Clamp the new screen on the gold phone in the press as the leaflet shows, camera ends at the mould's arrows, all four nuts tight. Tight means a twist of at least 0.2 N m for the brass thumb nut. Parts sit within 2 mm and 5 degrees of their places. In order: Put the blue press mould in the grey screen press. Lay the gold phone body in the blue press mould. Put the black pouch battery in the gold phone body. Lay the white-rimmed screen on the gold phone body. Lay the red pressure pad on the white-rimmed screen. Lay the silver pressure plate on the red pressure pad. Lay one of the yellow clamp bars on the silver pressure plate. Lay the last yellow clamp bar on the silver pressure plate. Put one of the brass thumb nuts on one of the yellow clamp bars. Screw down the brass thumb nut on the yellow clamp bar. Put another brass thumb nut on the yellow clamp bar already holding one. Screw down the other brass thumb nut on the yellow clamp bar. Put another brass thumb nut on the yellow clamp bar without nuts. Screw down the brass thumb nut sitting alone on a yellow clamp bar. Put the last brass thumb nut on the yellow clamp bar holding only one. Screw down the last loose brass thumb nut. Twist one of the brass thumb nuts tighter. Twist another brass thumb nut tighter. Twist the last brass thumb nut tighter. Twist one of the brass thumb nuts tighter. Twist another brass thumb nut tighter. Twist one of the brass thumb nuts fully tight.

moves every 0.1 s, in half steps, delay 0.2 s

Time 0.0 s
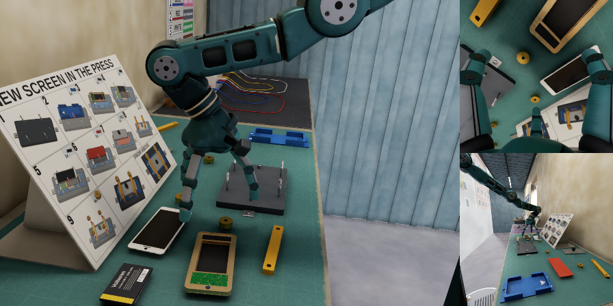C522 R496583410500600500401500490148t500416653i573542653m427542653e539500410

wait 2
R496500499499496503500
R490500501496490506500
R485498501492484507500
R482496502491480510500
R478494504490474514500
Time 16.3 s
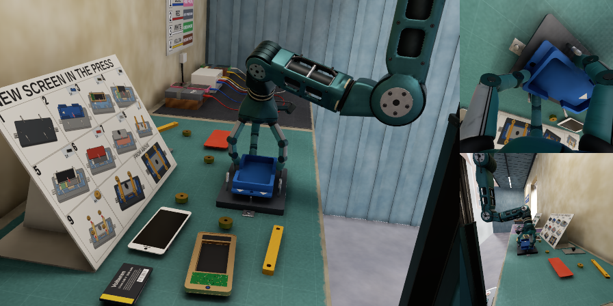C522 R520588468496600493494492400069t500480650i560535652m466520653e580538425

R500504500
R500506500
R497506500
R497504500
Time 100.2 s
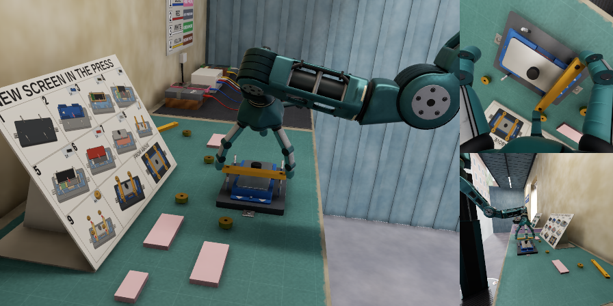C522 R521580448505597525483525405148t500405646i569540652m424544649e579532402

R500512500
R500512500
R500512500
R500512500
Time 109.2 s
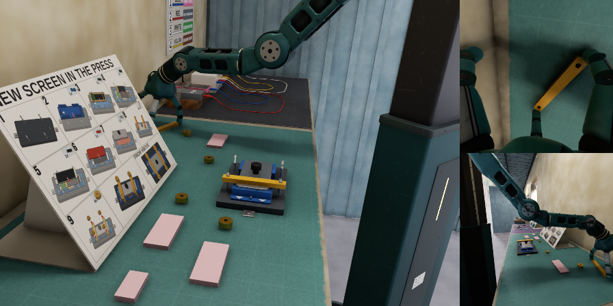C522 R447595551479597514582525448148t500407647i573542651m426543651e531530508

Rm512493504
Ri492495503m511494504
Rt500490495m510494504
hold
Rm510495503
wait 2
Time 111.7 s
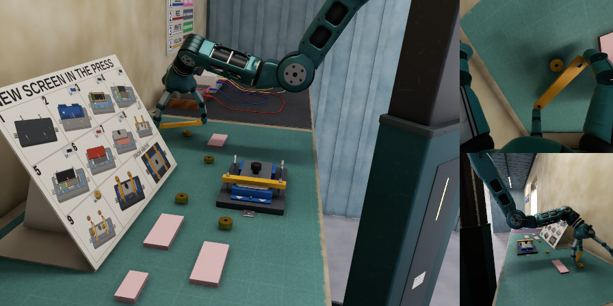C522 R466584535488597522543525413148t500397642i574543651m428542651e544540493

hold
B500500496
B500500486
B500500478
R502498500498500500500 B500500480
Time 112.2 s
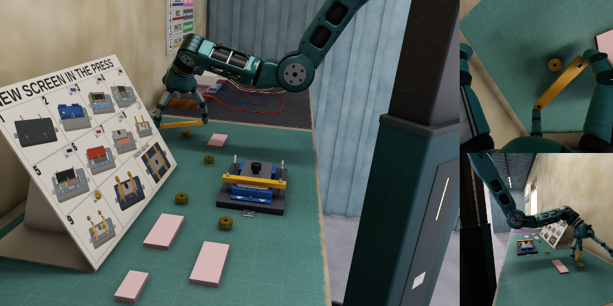C522 R466584535489597522542525413148t500397642i574543651m428542651e544540493

B498500491
B490500499
B478500501
B466500501
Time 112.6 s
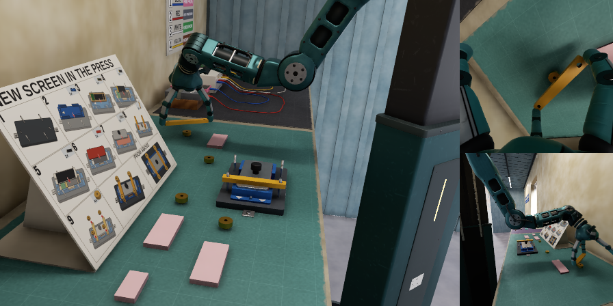C522 R470584541491597522537524410148t500397642i574543651m428542651e545540495

R505494491 B455500501
B446500501
B441500501
B438500501
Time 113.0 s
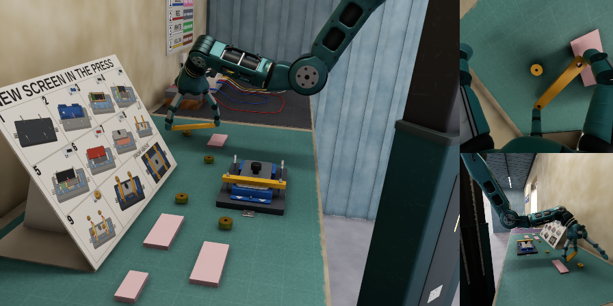C522 R477585530491597522537524410148t500397642i574543651m428542651e553540484

B438500500
B442500500
B449500500
B456500500
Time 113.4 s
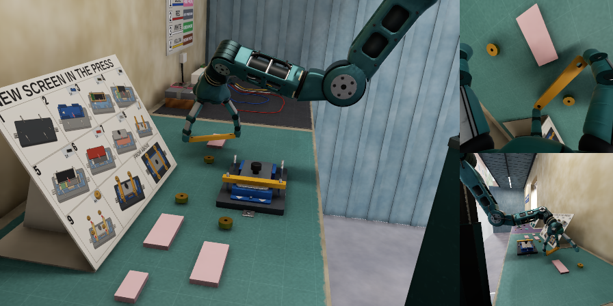C522 R492584507491597522538524411148t500397642i574543651m428542651e567540461

B468500500
B480500500
hold
hold
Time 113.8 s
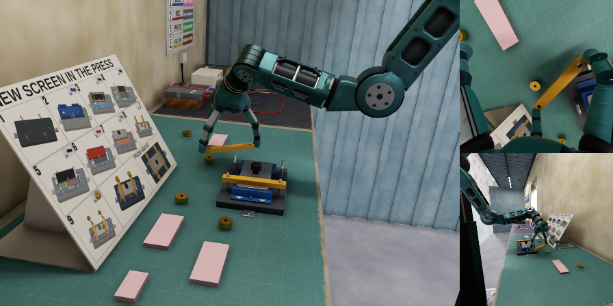C522 R503584490490597523537525411148t500397642i574543651m428542651e578540445

hold
hold
hold
hold
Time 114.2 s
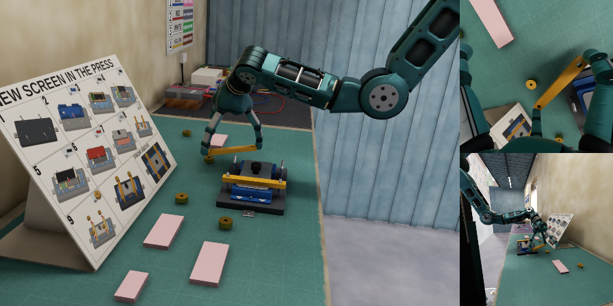C522 R503585489491597522538524411148t500397642i574543651m428542651e579540443

hold
hold
R500498500
R506484497500504500500
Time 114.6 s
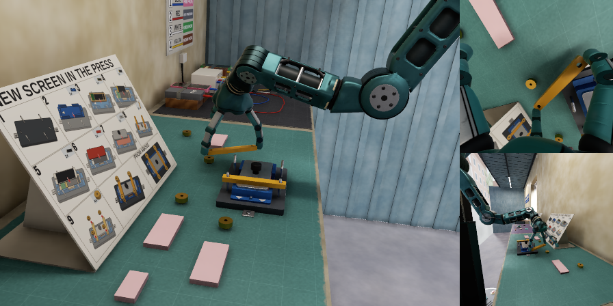C522 R504584489491597522538524411148t500397642i574543651m428542651e579540443

R518470488500512500500
R543468470500532500500
R567476451500552500500
R576484446498560500500
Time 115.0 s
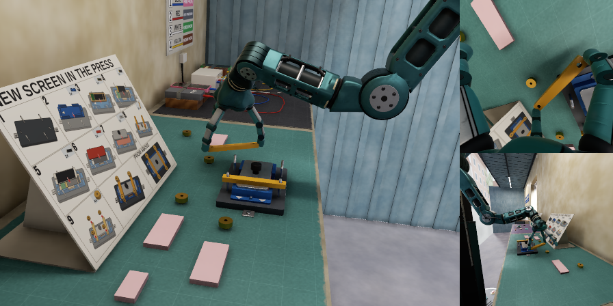C522 R505581488491597523534524409148t500397642i574543651m428542651e579540443

R574492450498556498500
R556502463500542498500
R534512476500526498500
R516510490498514498500
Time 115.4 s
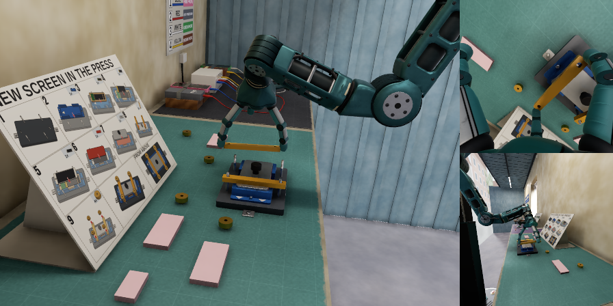C522 R519578478499597524500524403148t500397642i574543650m428542651e583542438

hold
R500498500
hold
hold
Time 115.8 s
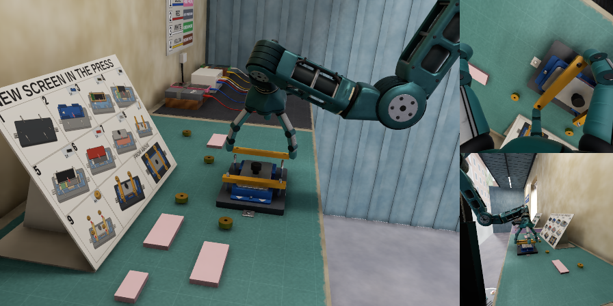C522 R525579474504597524483524405148t500397642i574543650m428542651e584543437

R495500495500496498500
R491500491502494498500
R493502493502496498500
R498506498
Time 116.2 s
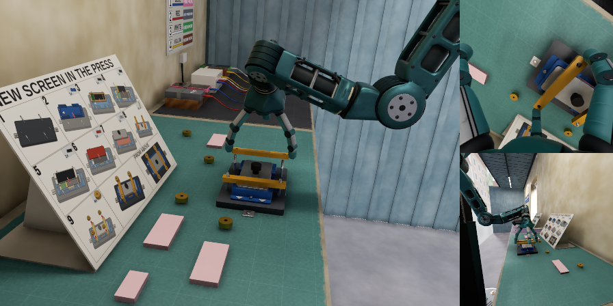C522 R525579473504597524485525404148t500397642i574543650m428542651e584543437

R500508500
R502512500
R502514500
R500514500
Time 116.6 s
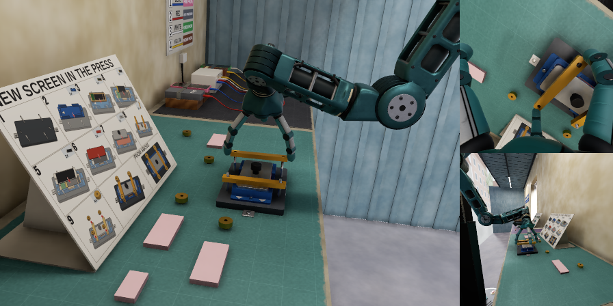C522 R524581473505597525486526404148t500397642i574543650m428542651e583543436

R500512500
R500510500
R500506500
hold
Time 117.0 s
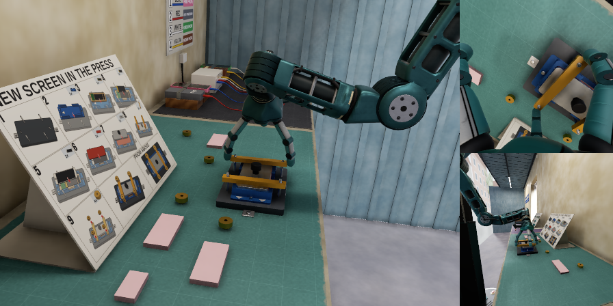C522 R524584473505597525486526404148t500397642i574543650m428542651e584543436

hold
Ri494496502m507496502
R500498500i498499501m502499501
Ri501500500m499500500
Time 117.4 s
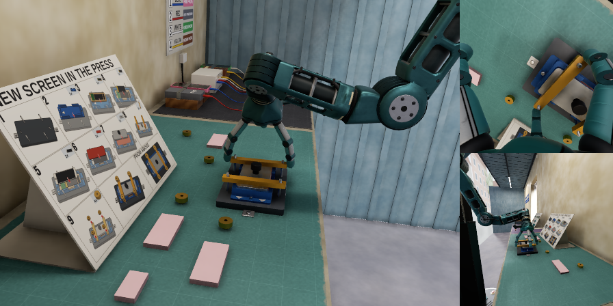C522 R524585473505597525486526404148t500397642i574543650m428542651e584543436

Rt500498499m499501500
Rt500497498i501501500m499501500
R500498500t500497497i502501500m498501500
R500496500t500497496i505503498m495503498
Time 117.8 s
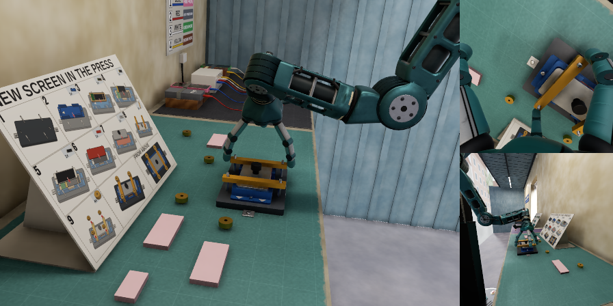C522 R524585473505597525486526404148t500396642i575544650m426543651e584543436

R500494500t500501500i507504495m492505495
R500484500t500505503i505503496
R500474500t500508505m496502497
R502466500t500508505
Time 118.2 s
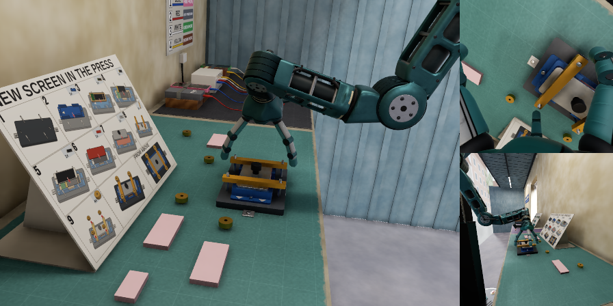C522 R524583473505597525486526404148t500395639i581547647m420546648e584543436

R502460500t500506504
R500462500
R500470500t500502501i499500500
R500484500t500501501
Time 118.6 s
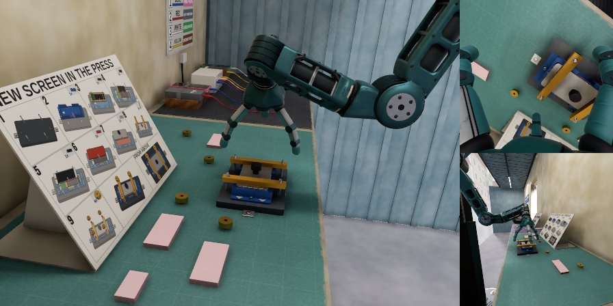C522 R524575473504597525486525404148t500404645i583548646m417548646e583542436

hold
hold
hold
R484502486496486501500t500506504i497498503m505497504
R468506469490468501500t500511506i492496506m510494507
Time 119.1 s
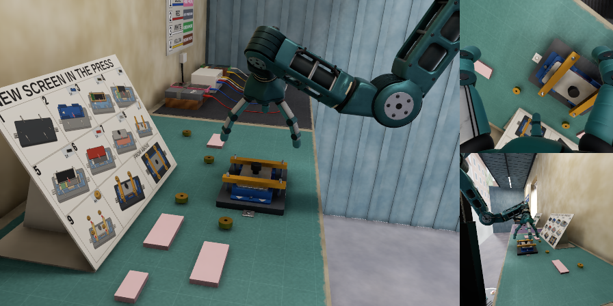C522 R524573473505597525486526404148t500405646i582547646m417548646e582542436

R452510453488454500500t500512505i491495506m511494506
R439512443488444500500t500509502i490494504m511493503
R427514431490432499500t500506501i490494502m510494501
R420518424490424497500i491495501m510494500
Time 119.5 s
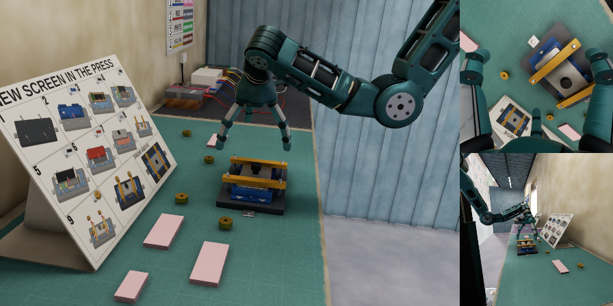C522 R516574465499598519512519402148t500417652i575543651m427542652e581542435

R416518420488422496500t500503500i489494500m510494500
R412518419488422496500t500505500i490494500m510494500
R414520421491422495500t500510500i490494500m510494500
R419524426491426493500t500510500i490494500m510494500
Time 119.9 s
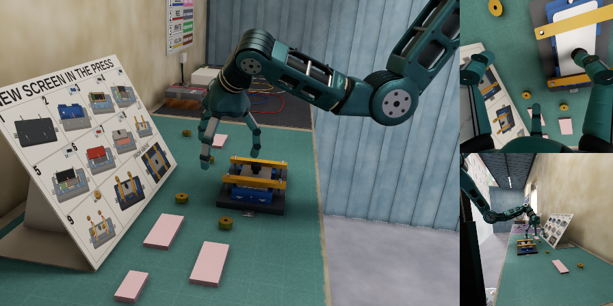C522 R498578448495599509563510423128t500422653i561535653m441534652e577540432

R437534443491444493500t500509500i490494500m510494500
R459542460493462493500t500508500i490494500m510494500
R480542481497480495500t500509500i490494500m510494500
R495532495t500509500i490494500m510494500
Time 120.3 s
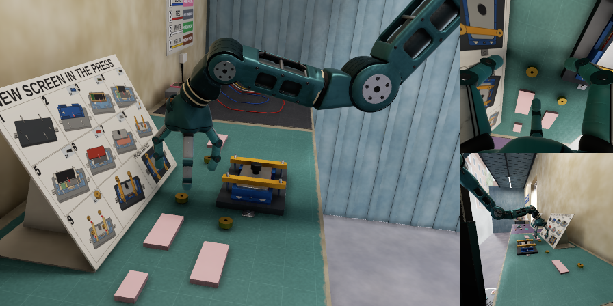C522 R483585433499600501592501461101t500435653i549528653m453527652e566533430

R500518500t500510500i490494500m510494500
Rt500510500i490494500m510494500
R502500502500500502500t500510500i489494500m511494500
Rt500512500i490494500m505497500
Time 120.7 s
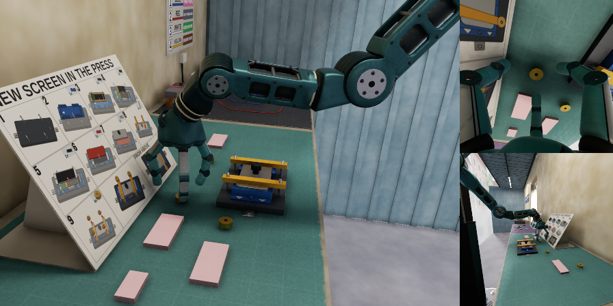C522 R481590432501600500594499466074t500447653i537521653m465520653e563531430

R500500500t500512500i495497500m505497500
Rt500513500i496498500
Rt500503499i497498499m502499499
Rt500510497i485492495m514492495
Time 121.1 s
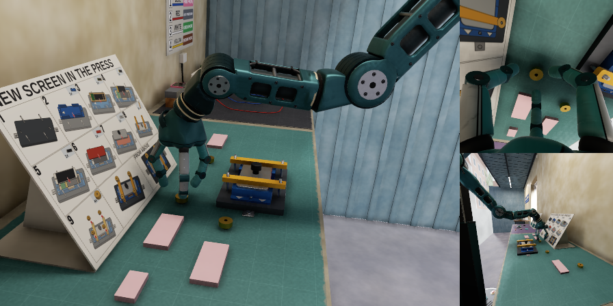C522 R481590432500600500594500466050t500462653i527515653m473515653e564532430

Rt500504500i499500500m501500500
Ri503502501
hold
R500504500t500501500
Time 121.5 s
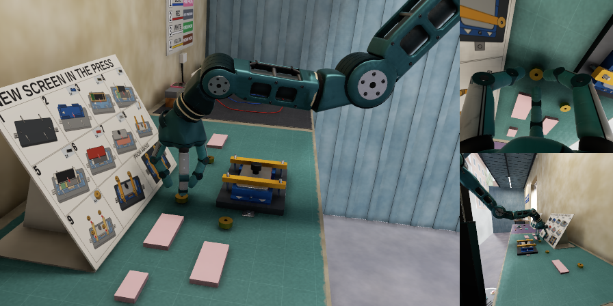C522 R481590432500600500594500466035t500470652i520512651m479512651e564532430

R500516502
R500526502
R500524502
R500518500
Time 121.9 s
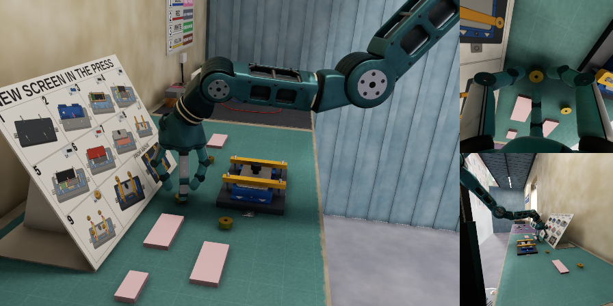C522 R481593432500600500594500466041t500470652i525514652m475514652e564532430

R500510500
hold
hold
R500500500t500501500m501500500
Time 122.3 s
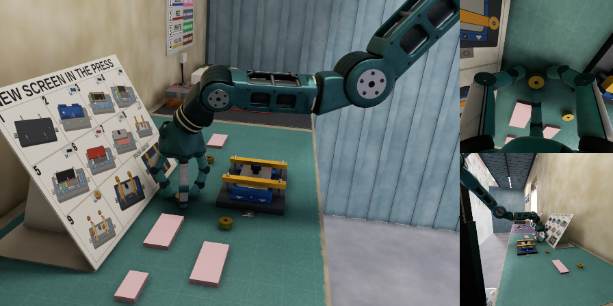C522 R481596432500600500594500466041t500471652i525514652m475514652e563531430

Rt500506500i495497500m505497500
Rt500512500i490494500m510494500
R500500500t500512500i490494500m510494500
Rt500512500i490494500m505497500
Rt500504497i493496496m507496496
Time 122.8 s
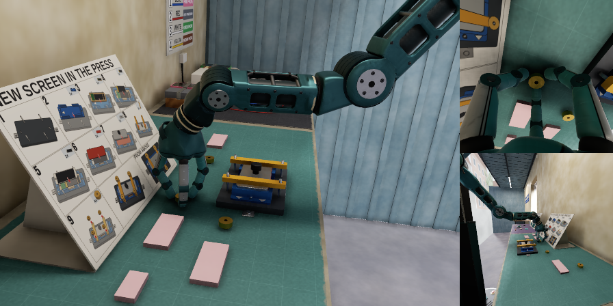C522 R481596432500600500594500466026t500479652i519511653m481511653e563531430

Rt500516490i478487485m523487485
Rt500525482i468482473m534481473
Rt500521488i474485481m527485481
R500496500t500520489i475486483m526485482
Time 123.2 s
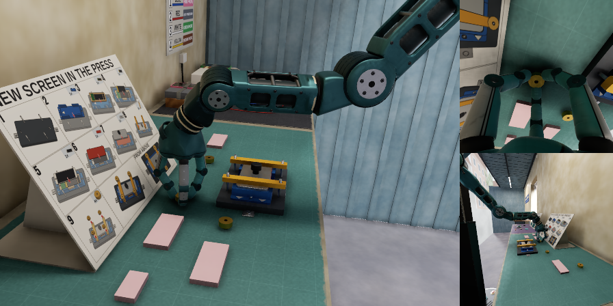C522 R481596432500600500594500466021t500481652i516509652m483510652e563531430

R500484500t500519489
R502470500
R504454501
R516442500500498500500
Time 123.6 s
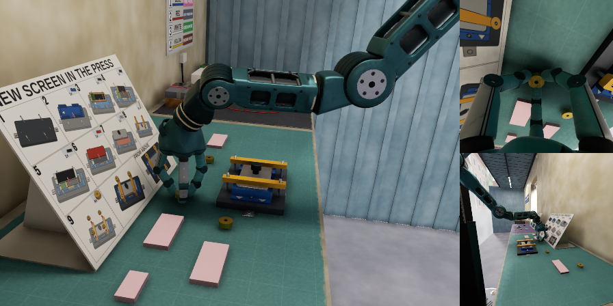C522 R481594432500600500594500466020t500482651i516509651m484509652e564532430

R550444505500496498500
R584454508500496498500t500521489i474485481m527484481
R608472509500494500500t500524486i470483477m531482477
R620486509500492500500t500526484i467481474m534480473
